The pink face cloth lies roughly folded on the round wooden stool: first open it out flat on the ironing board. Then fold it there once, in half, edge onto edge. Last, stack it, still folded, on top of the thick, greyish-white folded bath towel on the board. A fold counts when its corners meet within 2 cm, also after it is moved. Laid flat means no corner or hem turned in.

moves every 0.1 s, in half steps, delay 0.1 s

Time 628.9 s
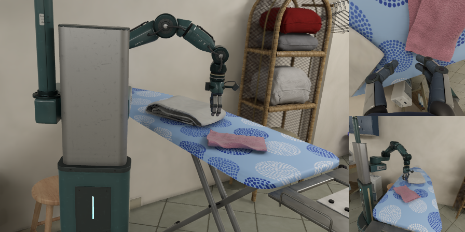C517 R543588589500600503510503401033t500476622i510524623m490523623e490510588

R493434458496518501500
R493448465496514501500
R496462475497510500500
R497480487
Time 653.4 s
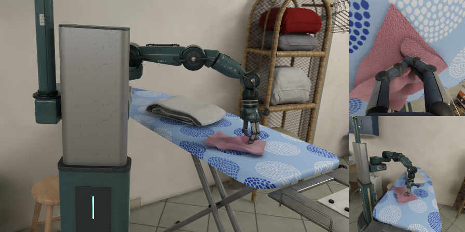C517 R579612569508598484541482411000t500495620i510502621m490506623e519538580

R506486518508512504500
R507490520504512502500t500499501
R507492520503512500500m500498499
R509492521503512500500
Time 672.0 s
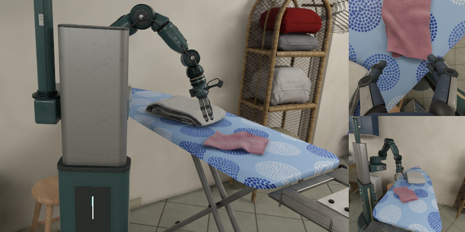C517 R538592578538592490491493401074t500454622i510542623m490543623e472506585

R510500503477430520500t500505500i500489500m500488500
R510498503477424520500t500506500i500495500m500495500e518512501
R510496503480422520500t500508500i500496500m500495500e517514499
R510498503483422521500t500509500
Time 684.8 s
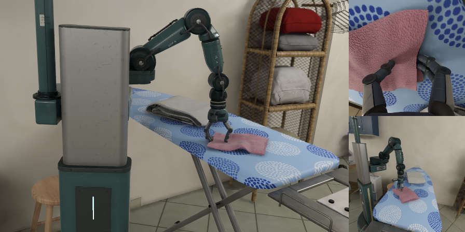C517 R547615572508600498403509524046t500469622i510529623m490529623e518506571

Rt500502500
hold
Rt500505500i500495500m500495500
R501500502t500512500i500488500m500488500
R503500500499500498500t500512500i500488500m500488500
R503502500t500512500i500488500m500488500
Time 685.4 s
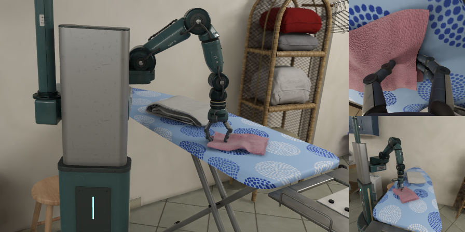C517 R548615572509600498403509524035t500474623i510523624m490523623e518506571

R503502500499500498500t500509498i500493498m500494498
R502502499500500497500t500522491i500482493m500484494
R502504499500500497500t500531483i500474488m500477489
R503502500498500497500t500527484i500476489m500479490
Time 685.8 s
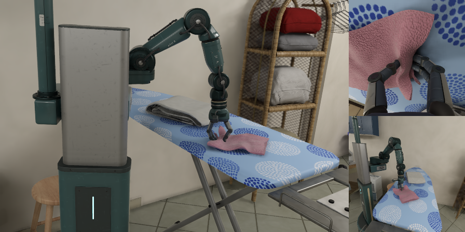C517 R549615571511599498404511524009t500488619i510513622m490511621e518506571

R503500500499498496500t500522488i500478490
R504500499t500520489i500479491m500482492
R506500498499500498500t500519490i500480491m500483493
R504500499t500518490i500481491m500484493
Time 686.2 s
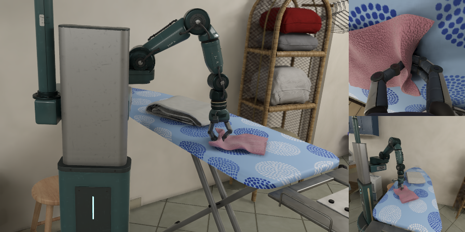C517 R550615571513599497404513523006t500491618i510512622m490510621e518506571

R504500499t500517491i500482492m500485493
Rt500516492i500483493m500486494
Rt500515493m500487495
Ri500484493
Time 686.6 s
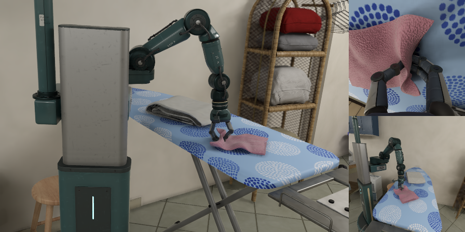C517 R551615571513599497404514523006t500490619i510513622m490510621e518507571

Rt500514494i500484494
R500500500t500517491i500481492m500485493
Rt500522487i500477489m500481491
Rt500523486i500476488m500480490
Rm500479490
Rt500523486
hold
Rt500524485m500479489
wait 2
R502486499501502502500
R504470499502502506500
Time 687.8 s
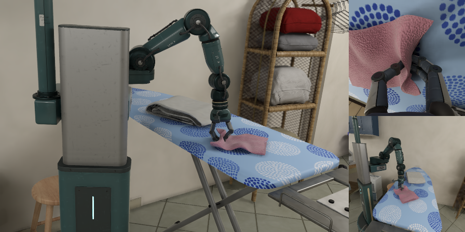C517 R551613571512599497404513524005t500491619i510512622m490509621e518506571

R507458500502500509500
R506450498502500509500
R506448498503500510500
R506450501503500510500i500476487
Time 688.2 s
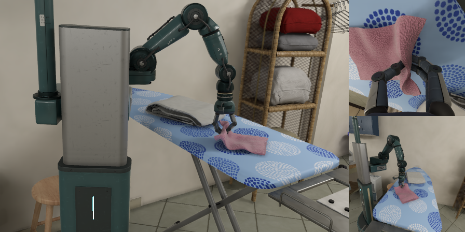C517 R553603570505600499403506524005t500491619i510512623m490509622e514501569

R506456501502500509500
R504464499502500509500
R502480499
hold
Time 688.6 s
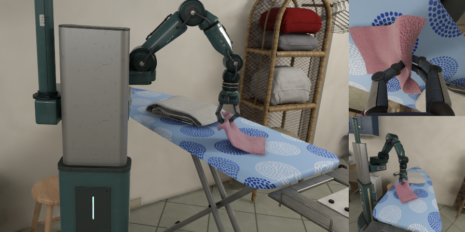C517 R554596570500600500403500524005t500491619i510512623m490510622e513499568

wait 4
R496498501
hold
hold
hold
R503486500
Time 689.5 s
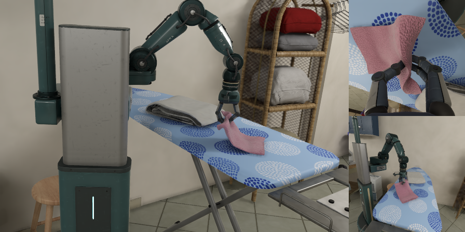C517 R554596570500600500403500524005t500491619i510512623m490510622e512499568

R510468497
R518452497
R522442496
R524438494
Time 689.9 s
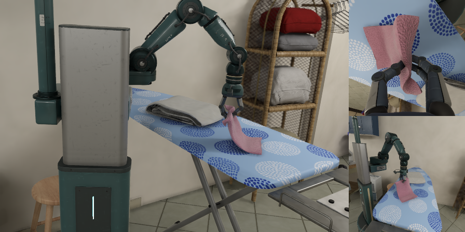C517 R558586569500600500403500524005t500491619i510512623m490510622e510497567

R525438493
R524438494500502500500
R524438494500504500500
R524438494500506500500
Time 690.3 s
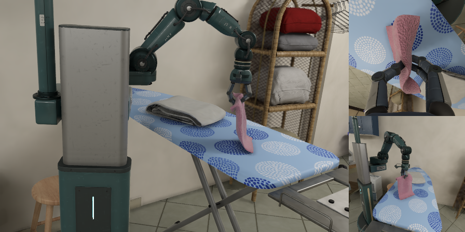C517 R563573568500600500403500525005t500491619i510512623m490510622e509496565

R522440496500506500500
R518450497500504500500
R512462499500504500500
R504480499
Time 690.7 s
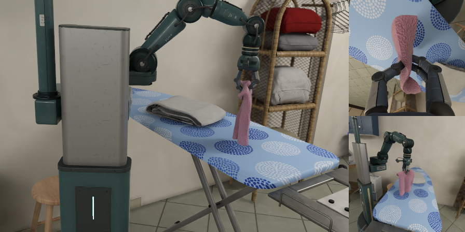C517 R568562567500600500404500529005t500491619i510512623m490510622e511497564

R500494500
hold
hold
hold
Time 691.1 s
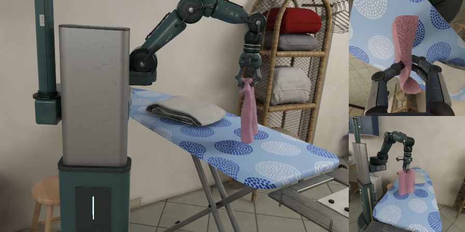C517 R568561567500600500404500529005t500491619i510512623m490510622e511497564

hold
hold
hold
hold
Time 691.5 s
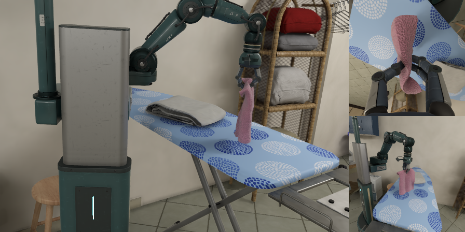C517 R568561567500600500404500529005t500491619i510512623m490510622e511497564

hold
hold
hold
hold
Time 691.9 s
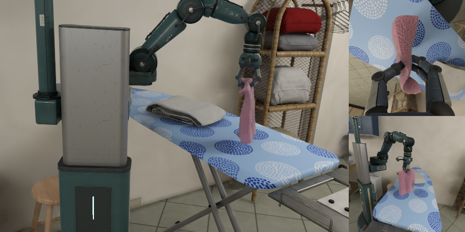C517 R568561567500600500404500529005t500491619i510512623m490510622e511497564

hold
hold
hold
hold
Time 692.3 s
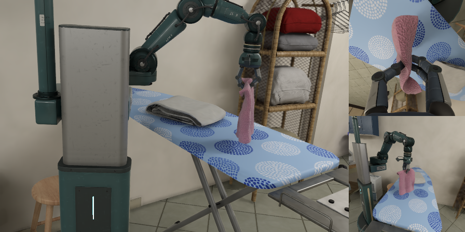C517 R568561567500600500404500529005t500491619i510512623m490510622e511497564

hold
hold
hold
hold
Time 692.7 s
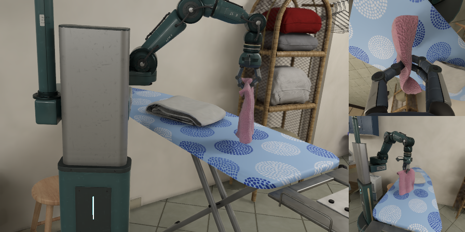C517 R568561567500600500404500529005t500491619i510512623m490510622e511497564

hold
hold
hold
hold
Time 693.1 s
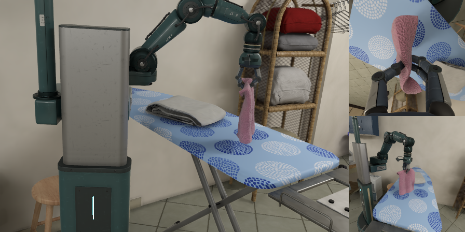C517 R568561567500600500404500529005t500491619i510512623m490510622e511497564

hold
hold
hold
hold
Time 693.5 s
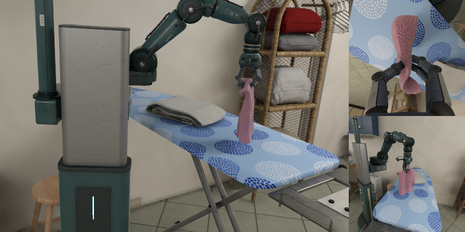C517 R568561567500600500404500529005t500491619i510512623m490510622e511497564

hold
hold
hold
hold
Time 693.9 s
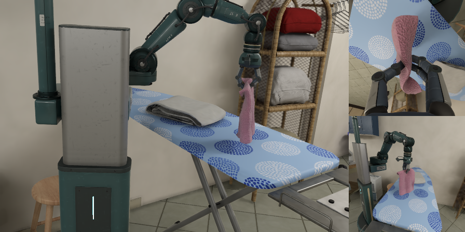C517 R568561567500600500404500529005t500491619i510512623m490510622e511497564

R490488510500502500500
R481474522500504500500
R471460535500506500500
R464450545500506500500
R457446556500508500500
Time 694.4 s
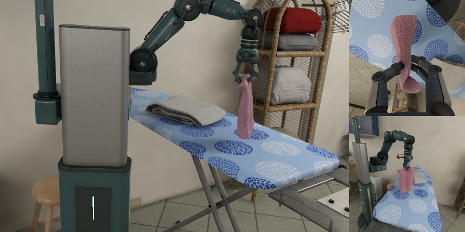C517 R565556571500600500405500531005t500491619i510512623m490510622e507495566

R453450564500508500500
R450464569500508500500
R446480574500508500500
R445490576501508502500
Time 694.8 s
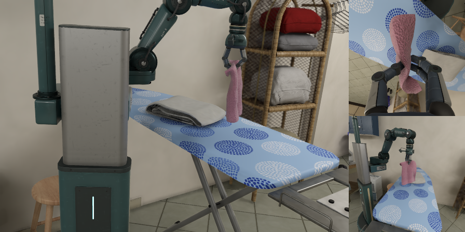C517 R554545586501600500407500537005t500491619i510512623m490509622e496489574

R445496576501508502500
R445498576500508500500
R445498576500508500500
R445498576500508500500
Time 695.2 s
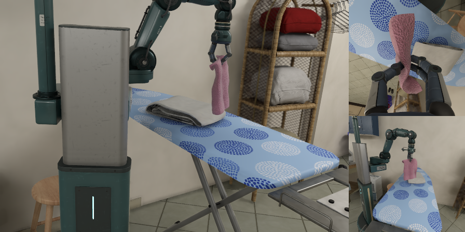C517 R542545603500600500409500543005t500491619i510512623m490509622e488487582

R445498576500508500500
R445498576501508502500
R445498576501506502500
R445498576500506500500
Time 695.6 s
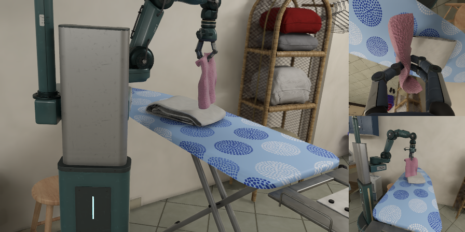C517 R530544620500600500412500548004t500491619i510512623m490509622e482487589

R446498574500508500500
R448498573500508500500
R450500569500506500500
R455500560501506502500
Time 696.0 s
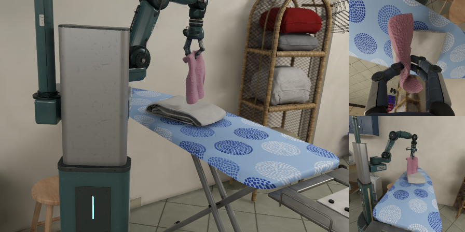C517 R520544635500600500414500552004t500491619i510511623m490509622e479488596

R460500553
R465502550502504499500
R465502550502504499500
R465502550502504499500
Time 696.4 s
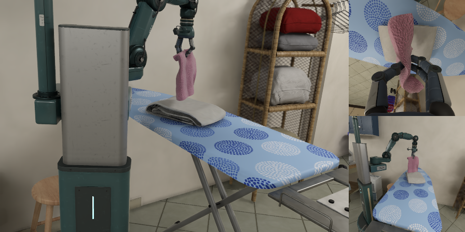C517 R511545649500600500416500554004t500491619i510511623m490509622e476490603

R465502550500504500500
R463502551501504502500
R463502551501504502500
R465502550500506500500
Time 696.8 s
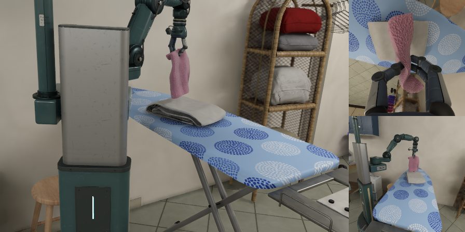C517 R503546662500600500418500557004t500491619i510511623m490509622e473494614

R467504548
R471502540502504499500
R479500529
R488500514
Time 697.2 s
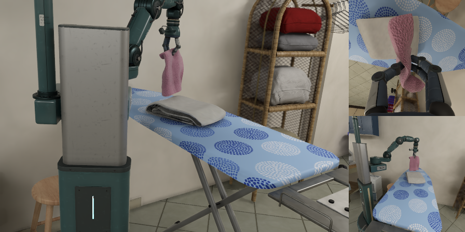C517 R496547672500600500420500560004t500491619i510511622m490509622e471498621

hold
hold
hold
hold
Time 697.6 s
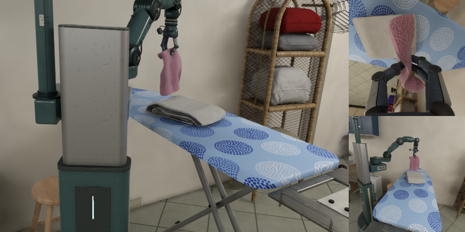C517 R495547674500600500420500560004t500491619i510511622m490509622e471499622

hold
R501496494
hold
hold
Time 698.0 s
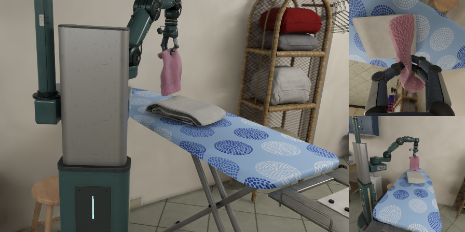C517 R495547673500600500420500560004t500491619i510511622m490509622e471498621

hold
hold
hold
hold
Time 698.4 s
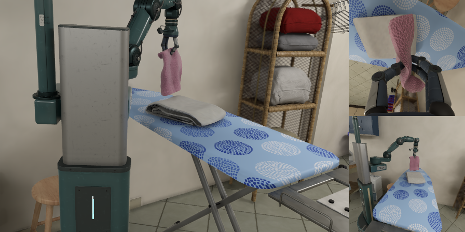C517 R496547673500600500420500560004t500491619i510511622m490509622e471498621

hold
hold
hold
hold
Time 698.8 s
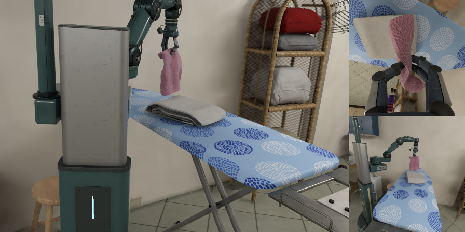C517 R496547673500600500420500560004t500491619i510511622m490509622e471498621

hold
hold
hold
hold
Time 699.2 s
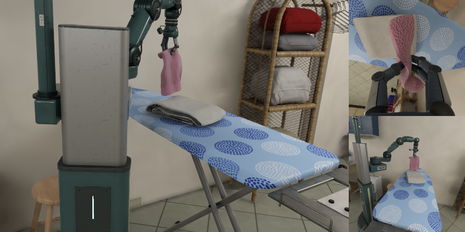C517 R496547673500600500420500560004t500491619i510511622m490509622e471498621

hold
hold
hold
hold
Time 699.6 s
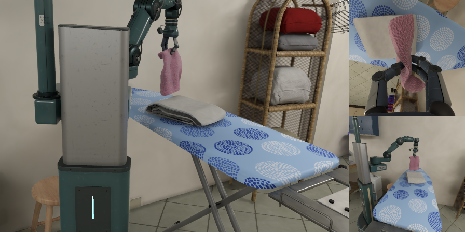C517 R496547673500600500420500560004t500491619i510511622m490509622e471498621

hold
hold
hold
R499514498
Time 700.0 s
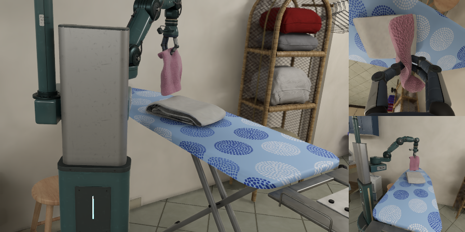C517 R496547673500600500420500560004t500491619i510511622m490509622e471498621

R500530500
R506540495
R517544487
R527542479
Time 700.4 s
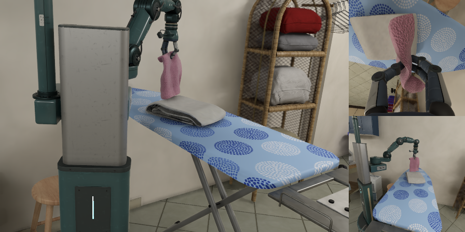C517 R497554673500600500420500559004t500491619i510511622m490509622e472498620

R533540474
R534540472
R534540472
R532538473
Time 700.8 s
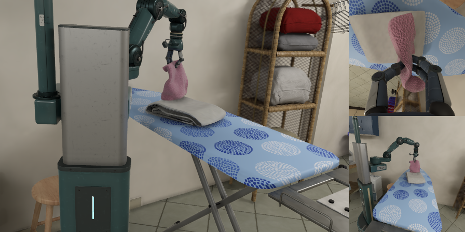C517 R504563668500600500420500559004t500491619i510511622m490509622e476498618

R532536473
R532536473501500502500
R532536473502500503500
R532536473502502503500
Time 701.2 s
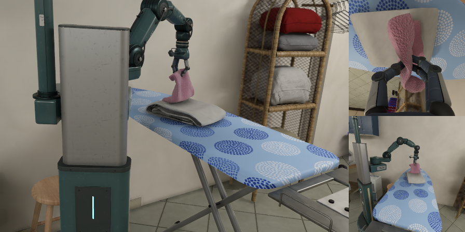C517 R510571663499600501420499559004t500491619i510511622m490509622e480498616

R530534474504502505500
R530534474504500505500
R530534474504500505500
R530536474
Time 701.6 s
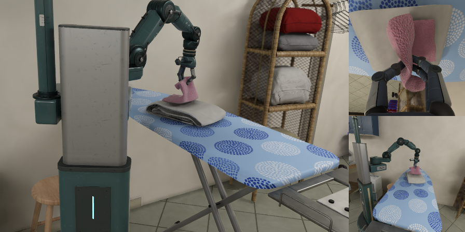C517 R518579658496600503420495560004t500491619i510511623m490509622e486500615

R530536474504500502500
R530534474504500505500
R530534474504502505500
R530534474505502504500
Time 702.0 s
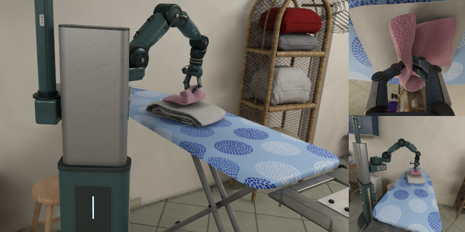C517 R526588652492600505420491559004t500492619i510511623m490509622e495505613

R530534474504500505500
R526530478502500503500
R519524483502500503500
R510512490
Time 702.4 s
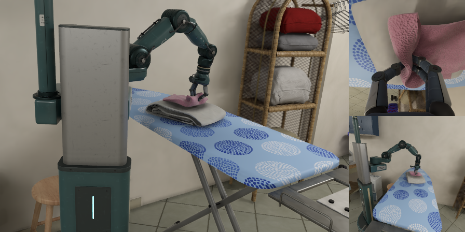C517 R531595647489599507420487559004t500492619i510511623m490509622e500508611

R501502494
hold
hold
hold
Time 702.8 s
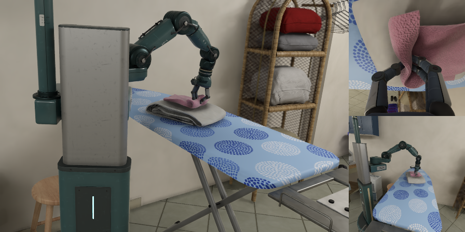C517 R533597646489599508420486559004t500492619i510512623m490509622e502510610

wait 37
Rt500521487i500478489m500480490
Rt500509496i500490495m500492496
Rt500490502i500507499m500510500
Rt500480503i500516500m500518501
Rt500479503i500516500m500519501
Rt500485502
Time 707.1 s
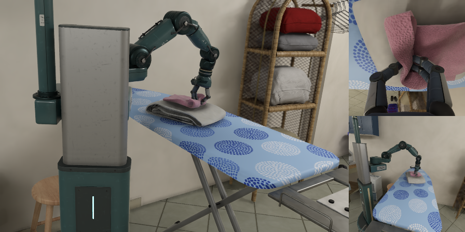C517 R533597646489599508421486559027t500479621i510521623m490520622e502510610

Rt500495500i500505500m500505500
hold
R500498497
R504498495t500504500i500497500m500497500
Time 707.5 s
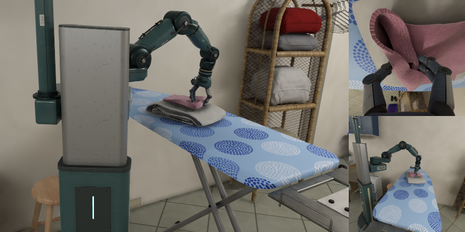C517 R533597646489599508421486559044t500470622i510528623m490528623e502510610

R505500491t500507499i500495500m500495500
R507500490500500497500t500509498i500493499m500493499
R511500489t500506499
R519502483498500497500i500497500
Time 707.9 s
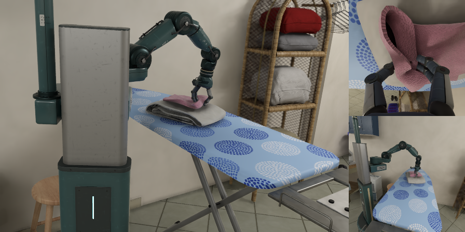C517 R535597645490599508420487559031t500477621i510523622m490523622e502510610

R526504478495500494500t500500501m500499501
R526504478495500494500
R524500479496500495500
R524492479496500495500
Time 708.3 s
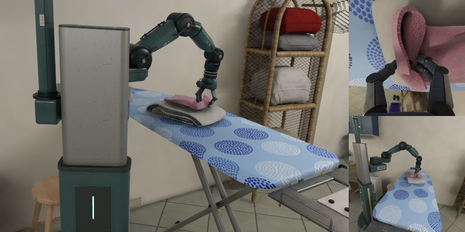C517 R541598640493600505420492559030t500478621i510523623m490522623e505511608

R519476483496500495500t500499500
R507456490
R492440496502500496500
R473434498505500494500t500497501i500502501m500502500
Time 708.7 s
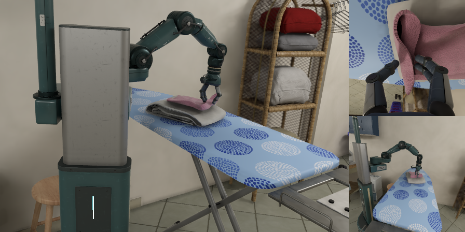C517 R543590638496600504420495559030t500477622i510522623m490522623e503507606

R455436497505500491500t500494501i500506501m500506500
R443436498507500490500
R438436498507500490500t500496500i500504500
R438438498507500490500
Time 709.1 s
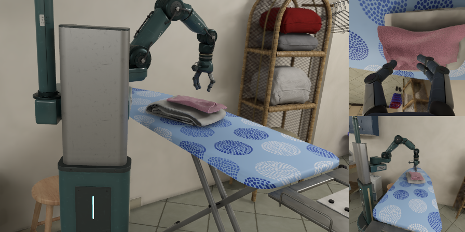C517 R534577638503600508420498559040t500472622i510527623m490527623e493497602

R446446499508502491500
R459458499507500492500
R473474498
R488488497502500499500
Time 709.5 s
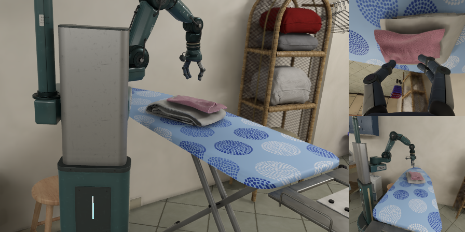C517 R523567638510598514420500559042t500471622i510528623m490528623e479488596

hold
hold
R499512511497500502500
R497528522496500505500
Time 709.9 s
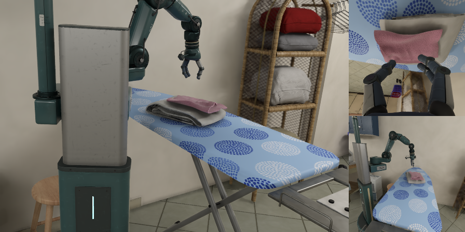C517 R523566638510598514420500560042t500471622i510528623m490528623e477487595

R497550538495500509500
R498566552491500512500
R498576560490500513500
R498576560491500512500
